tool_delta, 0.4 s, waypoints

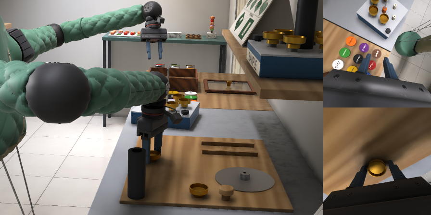R -12 520 1317, 0 100 0, -44 0 -90, 62. L -18 349 2045, 9 88 -47, -98 -1 -19, 37. Base. Camera 547, 1 27 96, 100 -3 0

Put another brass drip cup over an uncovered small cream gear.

R500500501500500500474 L500500500 B500500500
